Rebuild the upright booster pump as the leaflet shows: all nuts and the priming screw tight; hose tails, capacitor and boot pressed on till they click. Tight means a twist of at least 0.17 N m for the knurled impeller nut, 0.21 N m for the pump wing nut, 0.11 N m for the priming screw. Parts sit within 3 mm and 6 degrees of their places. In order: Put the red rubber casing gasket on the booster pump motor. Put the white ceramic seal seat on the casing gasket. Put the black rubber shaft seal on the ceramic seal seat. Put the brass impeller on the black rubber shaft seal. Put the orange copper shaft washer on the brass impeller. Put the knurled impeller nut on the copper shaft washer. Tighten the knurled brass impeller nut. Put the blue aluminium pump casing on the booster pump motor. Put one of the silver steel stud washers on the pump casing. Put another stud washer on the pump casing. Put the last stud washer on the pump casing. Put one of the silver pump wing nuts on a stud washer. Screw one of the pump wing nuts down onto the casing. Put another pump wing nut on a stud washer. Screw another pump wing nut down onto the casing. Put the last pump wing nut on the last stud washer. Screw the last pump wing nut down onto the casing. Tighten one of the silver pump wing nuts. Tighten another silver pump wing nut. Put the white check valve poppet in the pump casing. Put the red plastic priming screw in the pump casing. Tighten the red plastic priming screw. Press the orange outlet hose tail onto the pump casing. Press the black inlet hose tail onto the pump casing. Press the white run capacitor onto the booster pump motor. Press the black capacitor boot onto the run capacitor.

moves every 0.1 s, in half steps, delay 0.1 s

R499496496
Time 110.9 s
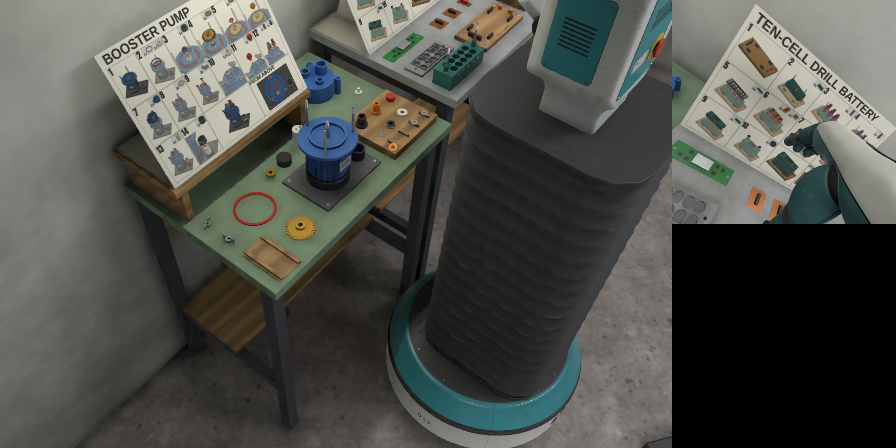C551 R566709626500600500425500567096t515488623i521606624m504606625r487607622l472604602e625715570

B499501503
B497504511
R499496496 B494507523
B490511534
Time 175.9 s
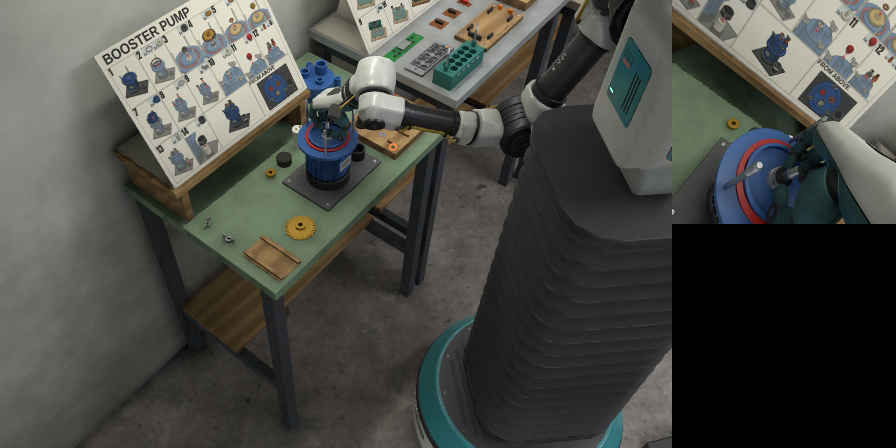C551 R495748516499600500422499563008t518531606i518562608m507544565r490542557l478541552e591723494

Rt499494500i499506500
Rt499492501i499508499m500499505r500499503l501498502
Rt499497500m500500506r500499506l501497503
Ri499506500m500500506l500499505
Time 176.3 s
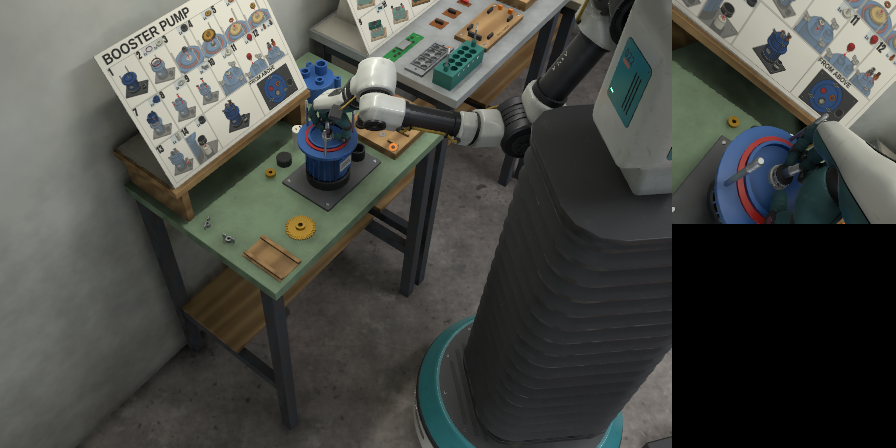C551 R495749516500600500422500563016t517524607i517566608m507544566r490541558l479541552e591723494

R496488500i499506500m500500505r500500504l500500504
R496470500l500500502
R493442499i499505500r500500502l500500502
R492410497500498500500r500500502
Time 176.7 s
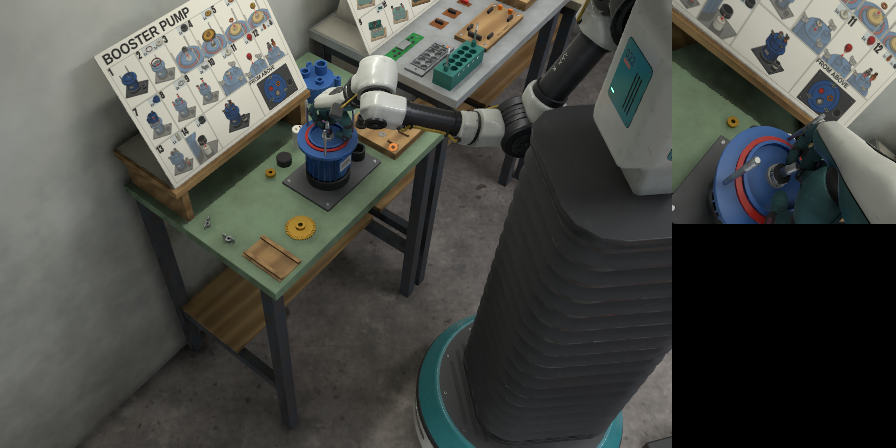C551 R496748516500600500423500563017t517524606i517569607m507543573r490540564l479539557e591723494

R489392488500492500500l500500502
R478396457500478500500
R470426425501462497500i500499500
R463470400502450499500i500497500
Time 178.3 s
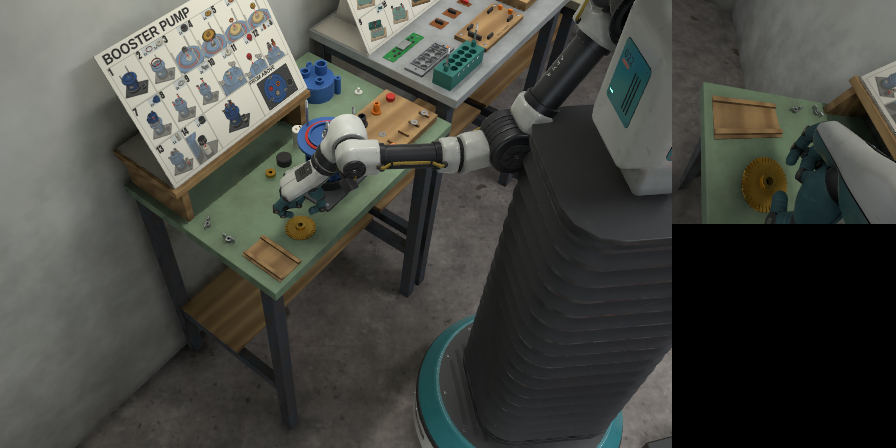C551 R480772476501600500402501480018t517524606i517570607m507543574r490540566l478539560e582719479

R502508499
hold
hold
R500514500
R497528499
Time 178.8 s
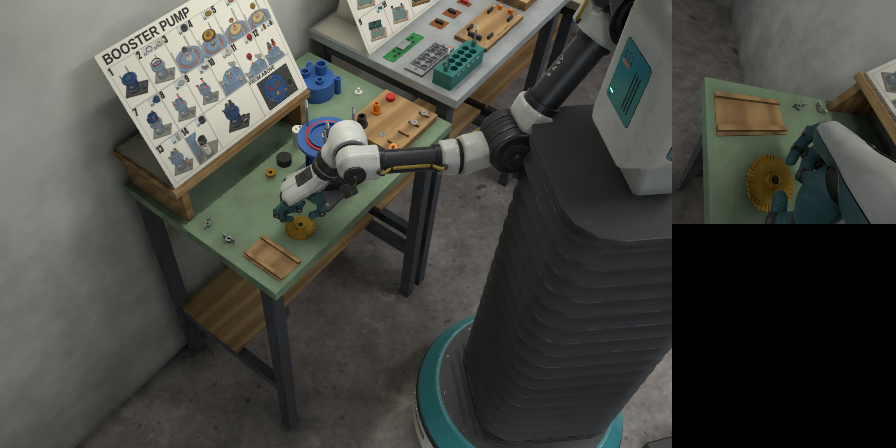C551 R480774476500600500402500480018t517524606i517570607m507543574r490540566l478539560e582719479

R497532499
R499522498
hold
R502502499
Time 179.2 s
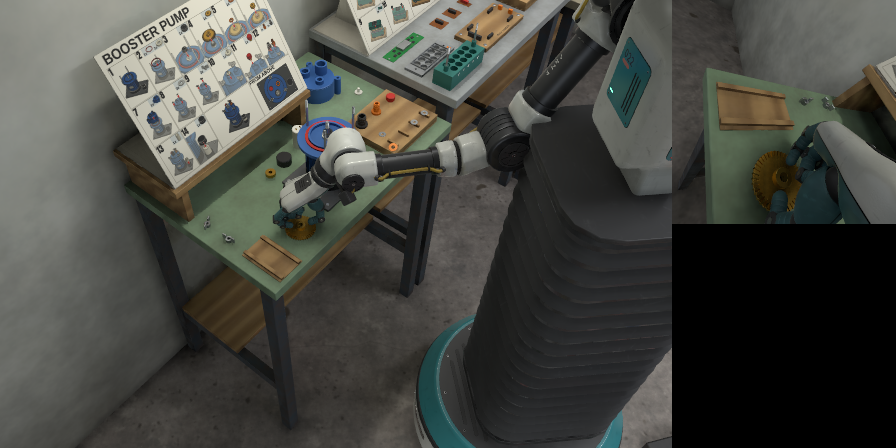C551 R479780476501600500402501480018t517524606i517570607m507543574r490540566l478539560e581718480

hold
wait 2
Rt501504500i501496500
hold
Ri500496500
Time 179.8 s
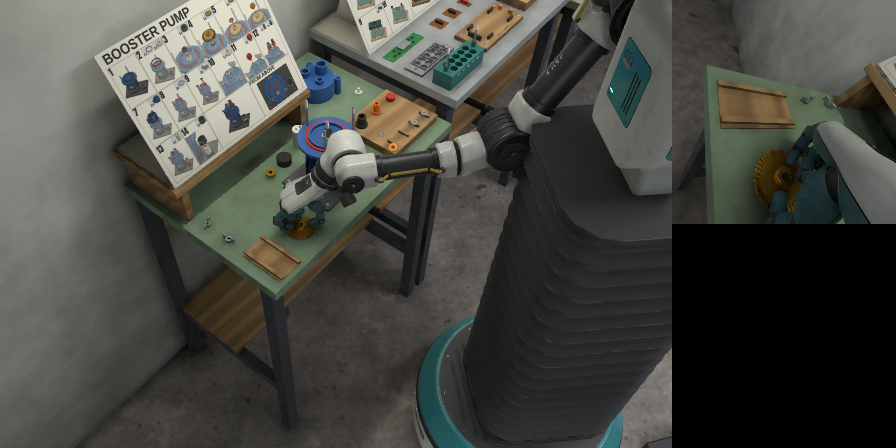C551 R479780477500600500402500480017t517525606i517569607m507543574r490540566l478539560e581718480

Rt500502500i500496500
Rt500502500i500496501
Rt500502500i500498500
Rt500503500i500501500
Rt500499500i500499500
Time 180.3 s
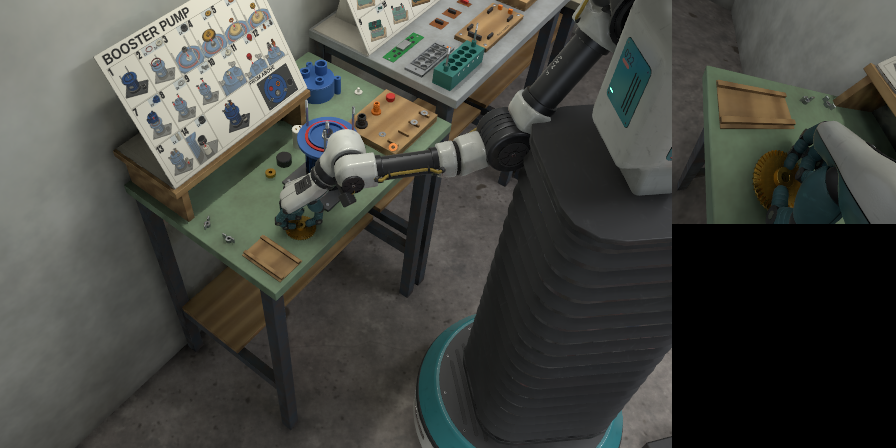C551 R479780477500600500402500480009t517530606i518565608m507543574r490540566l478539560e581718480

Rt500502499i501495499r500500499l501500499
Rt501506497i502491497m500500497r500500497l501500497
Rt501509496i502490495
Rm500500497r500500497l501500497
Rt501510496i501490495m500500497r500500497l501501497
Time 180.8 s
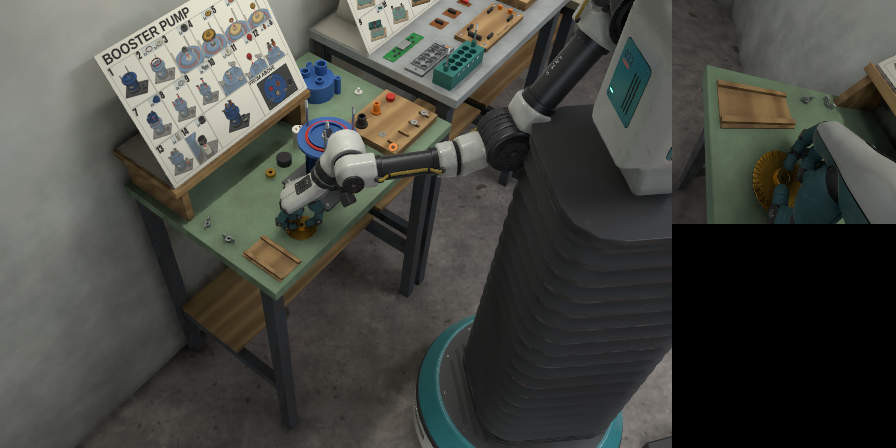C551 R479780477500600500402500480008t518530606i518562607m507544571r490540563l479539557e581718480

Rm500500497r500500497
Rm500500497r500500497l500500498
Rm500500497r500500497l500500498
hold
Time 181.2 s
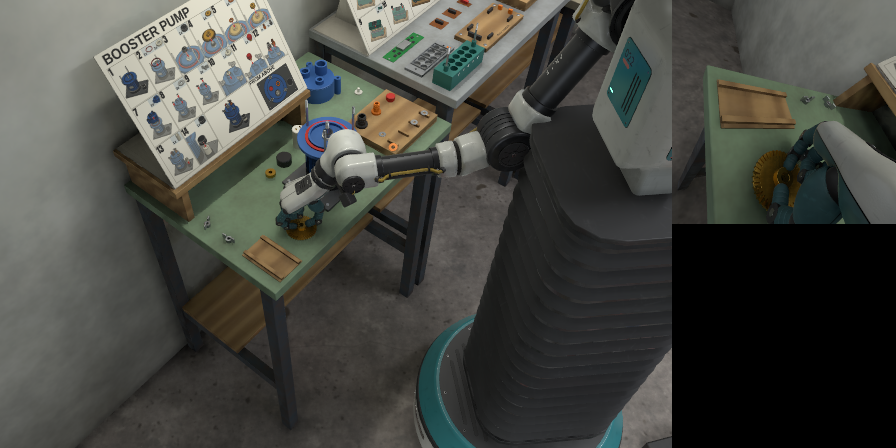C551 R479780477500600500402500480007t518531606i518563608m507544568r491540560l479540554e581718480

R502494499m500500497r499501498l500501498
R500480500500502500500
R499462503
R495438512500506500500m500501499r500501499l500501499
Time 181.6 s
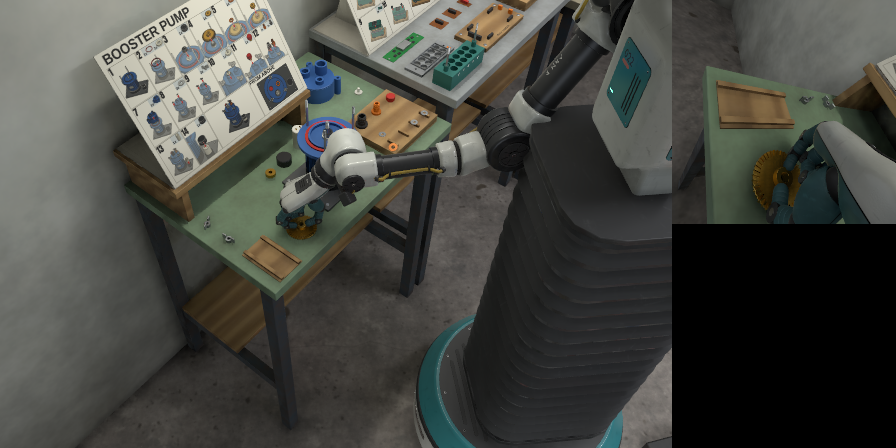C551 R479779477501600500402501481007t518531606i518563608m507544564r490541557l479541552e581718480

R491420523500508500500
R487406536500512500500
R483396545501516502500m500501499r500501499
R482392548500518500500
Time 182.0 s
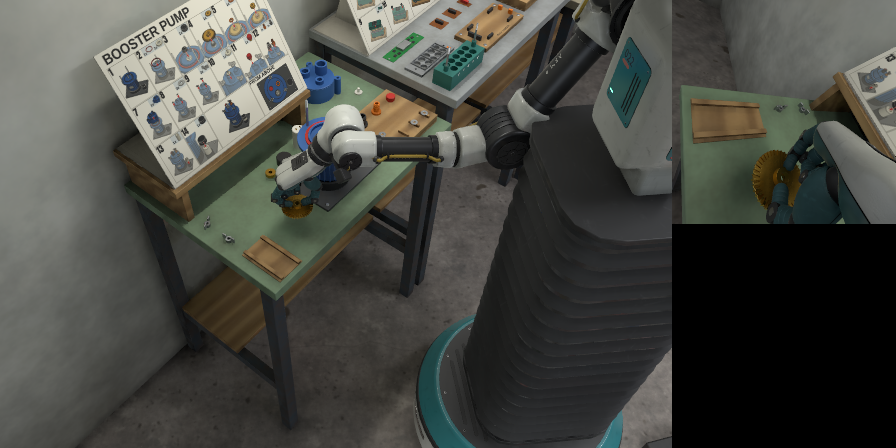C551 R477764482500600500401500487007t518531606i518563608m507545563r490541557l478541551e580718481

R481392546500518500500
R482392548500518500500
R487392548500520500500
R497394554500520500500
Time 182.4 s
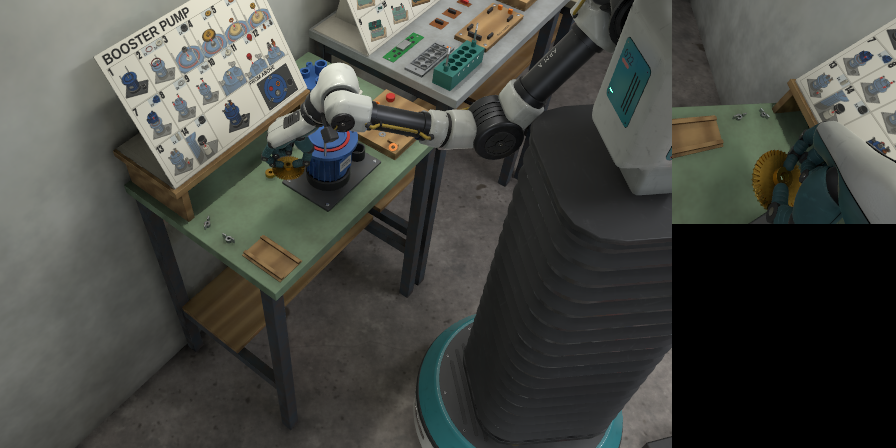C551 R473745491500600500400500499008t518531606i518563608m507545562r490542556l478541551e575716486

R510402558500520500500
R534418566500520500500
R559440566500518500500
R584468565502518499500
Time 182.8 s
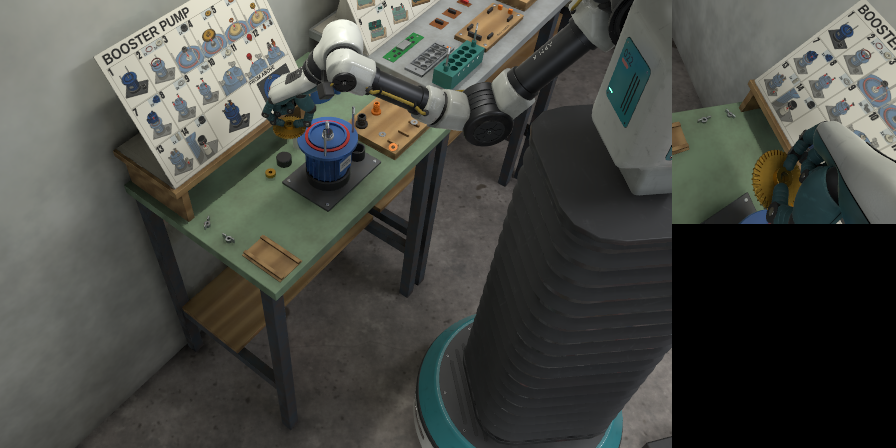C551 R475729501499600499401499511008t518531606i518563608m507545562r490542556l478541551e572714492

R591494558502516499500
R580524546499514498500
R558544533499510498500
R532550517
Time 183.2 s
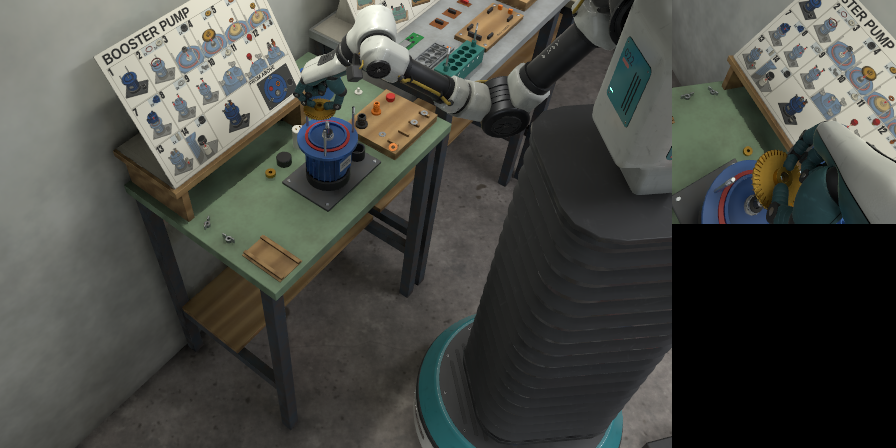C551 R492728514499600499403499523008t518531606i518563608m507545562r490542556l478541551e583719504

R514542506
R504522500
R501506497
hold
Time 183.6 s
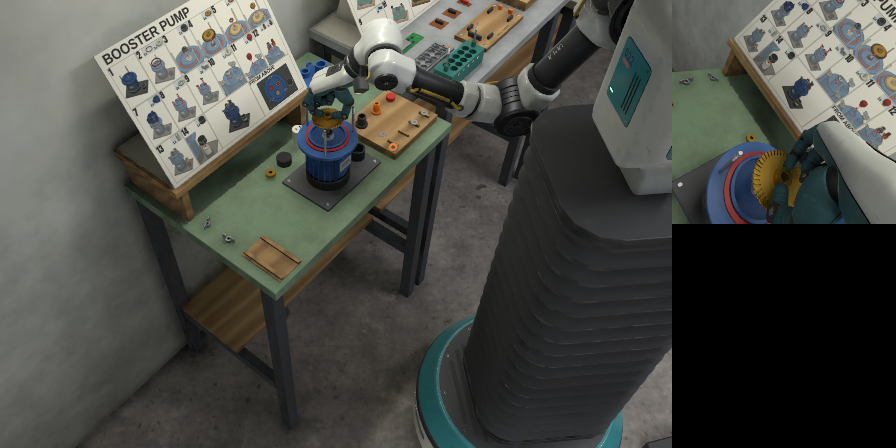C551 R494736516500600500403500524008t518531606i518563608m507545562r490542556l478541551e590721507

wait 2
R502498499
R500504500
R500508500t499508496r500501500
R500508500501502502500
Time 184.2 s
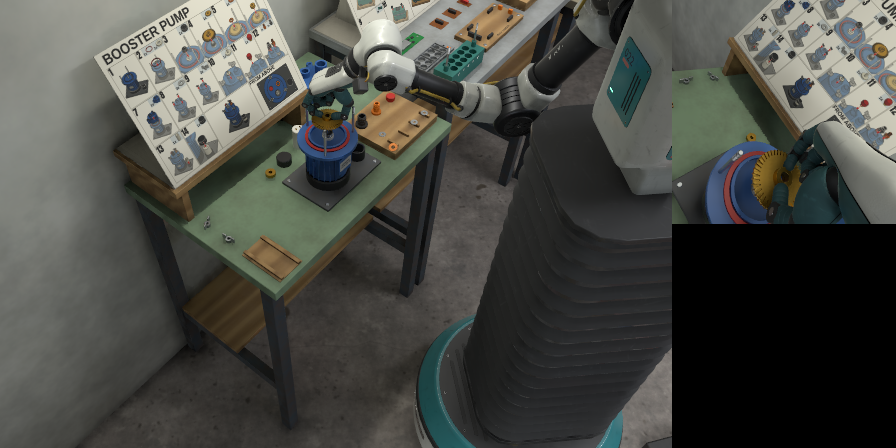C551 R494737516500600500403500524008t518531606i518563608m507545562r490542556l478541551e590721507

R502508499
R503508496
R503508496
R501508497
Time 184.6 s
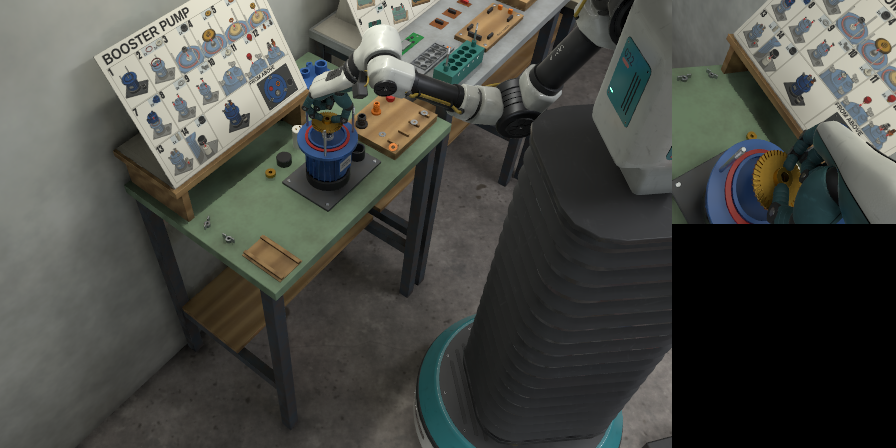C551 R494739516499600500403499525008t518531606i518563608m507545562r490543556l478541551e591722506

R502510499
R502510499
R501510497
R501508497
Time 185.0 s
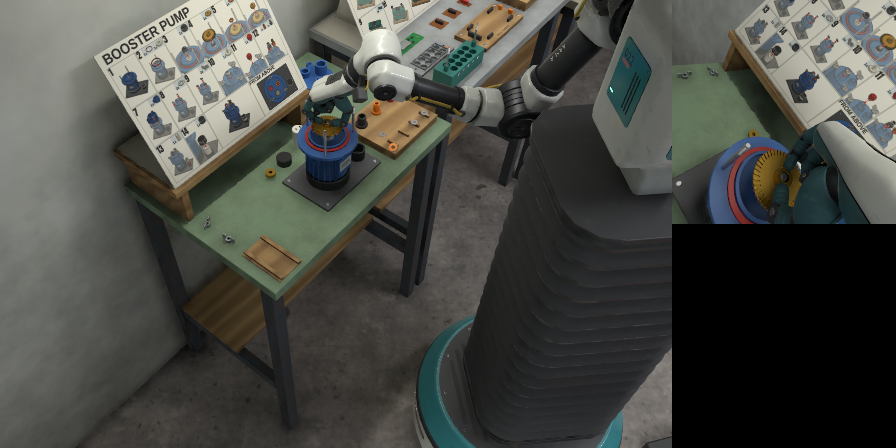C551 R494742516499600500403499525008t518531606i518563608m507545562r490543556l478541551e592722506

R501510497
R502510499
R502508499
R502504499
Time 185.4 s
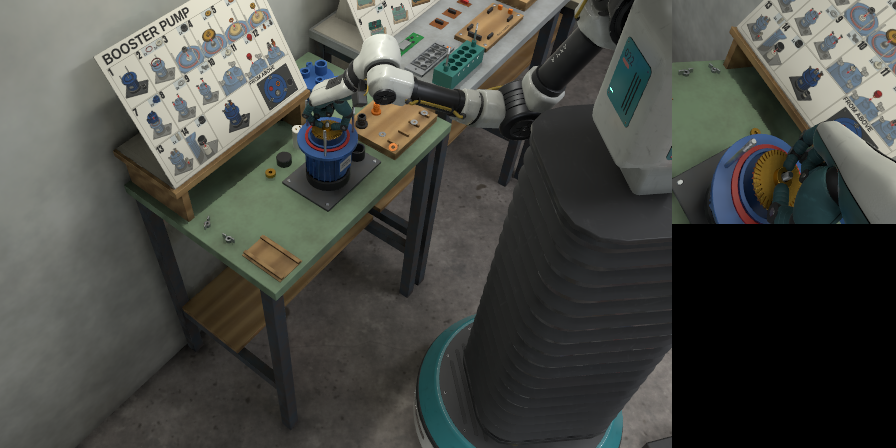C551 R494744516499600500403500525008t518531606i518562608m507545562r490543556l478541551e593723506

hold
hold
R502496499
hold
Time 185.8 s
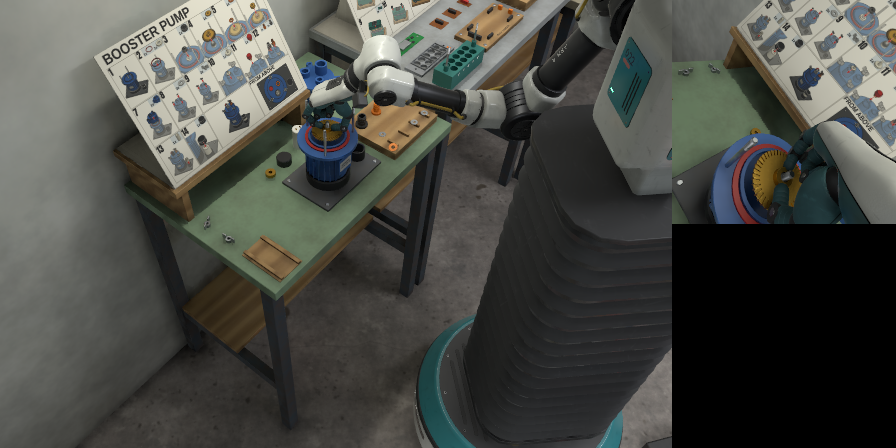C551 R494744516499600500403499525008t518531606i518562608m507545562r490543556l478541551e593723506

hold
hold
R501498497t500506497i502492496
Rt500502499i501497499
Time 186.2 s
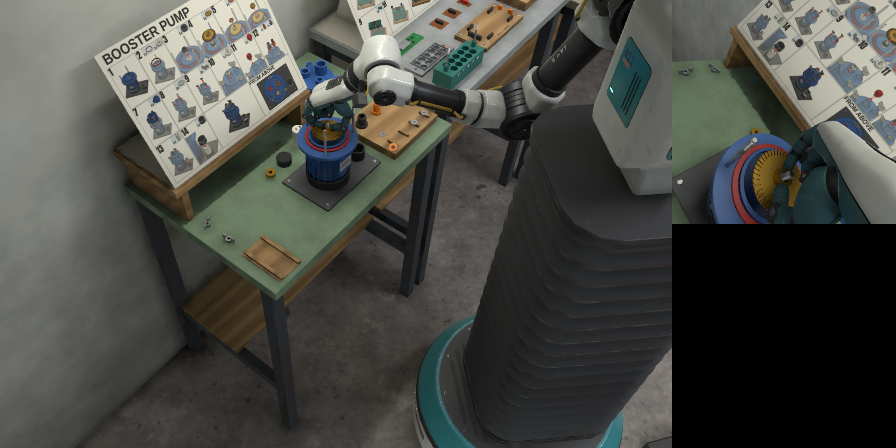C551 R494744516499600500403499525008t518531606i518562608m507545562r490543556l478541551e593723506

Rt500499500i500501500
Rt500496500i499503500
Rt499494500i499505500
Rt499492501i499507499m500499505r500499502l500500503
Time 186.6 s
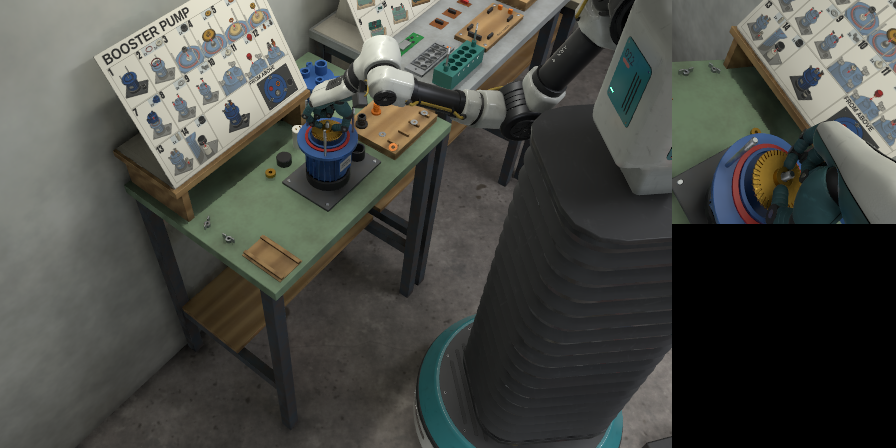C551 R494744516499600500403499525011t518529606i518565608m507545562r490543556l478541551e593723506

Rt499496500i499507500m500498507r500498506l500499503
Rm500498507r500499504l501498506
R502494499i500500501m500500506l500499503
R502478499m499500505r500499505l500499505
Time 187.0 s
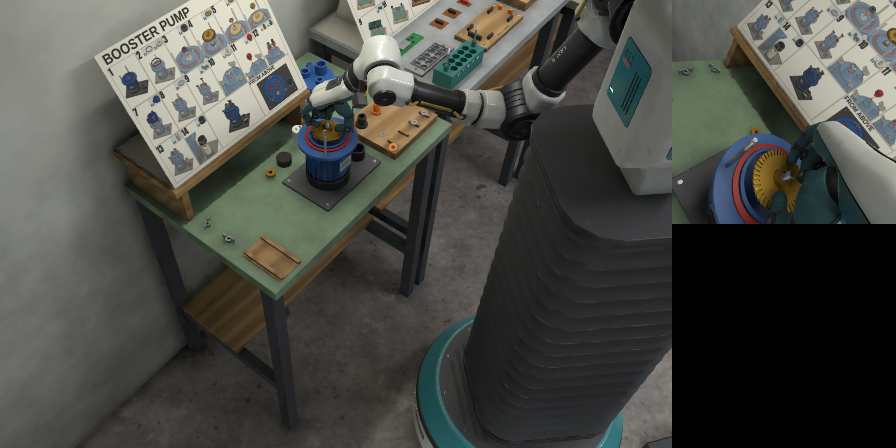C551 R494744516499600500403499525019t517523606i517572607m507543570r490541561l479540556e593723506

R502458499t500504499i500496499m500500502r500499504l500500503
R504430500501500502500t500501500i500499499m500500502r500500502
R515414503502502504500r500500502l501500501
R543420518504508512500t500498501i500501501
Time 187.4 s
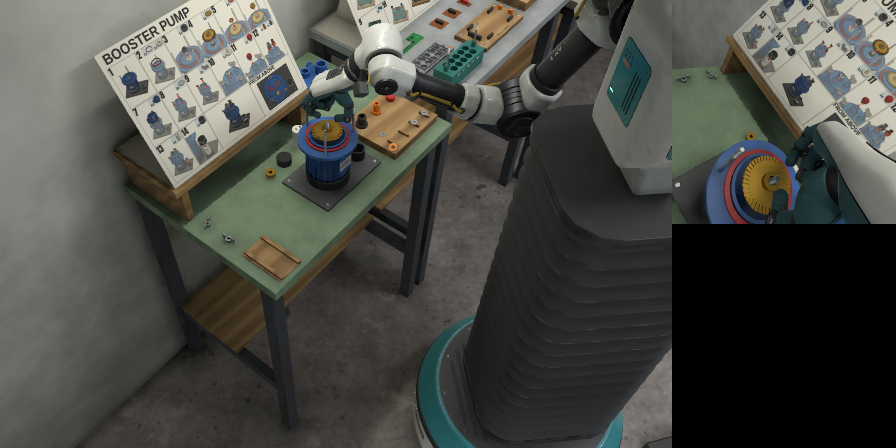C551 R495736516499600500403499525016t517525606i517569607m506543574r490541564l478540559e591722507

R575442531505512518500
R598482541505516522500
R604514543504518521500
R594550537501518515500
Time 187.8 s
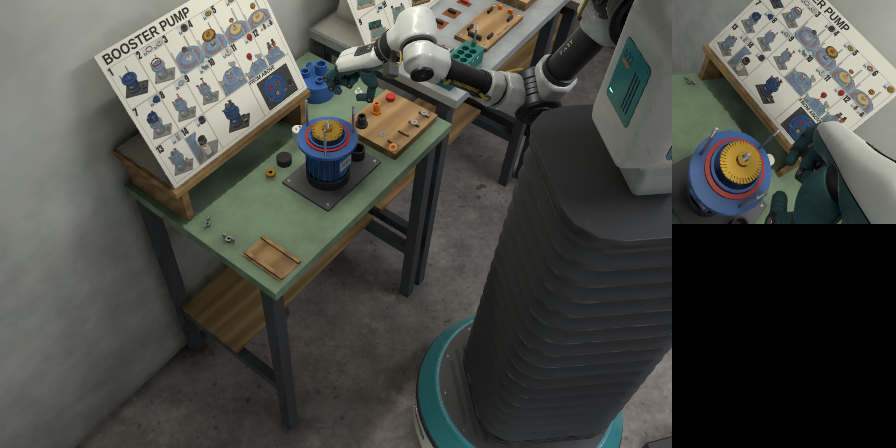C551 R508727523487599504407486533018t517524607i517570608m506543574r490540566l479539560e603722517

R579574531500518509500
R563592526498518501500
R552600522496518493500
R544606520492518484500
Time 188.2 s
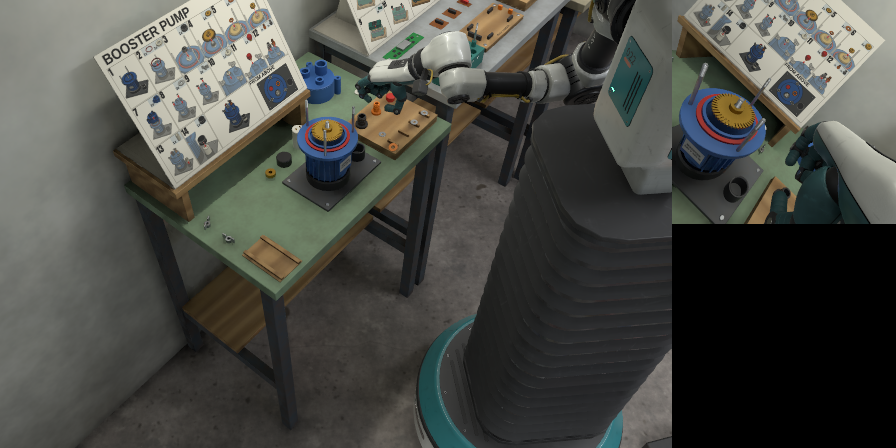C551 R523742529483598505412482544018t517524607i517570608m506543574r490540566l479539560e628719526

R542604519492518480500
R537596519492516480500
R531584516494512480500
R521564509495508487500
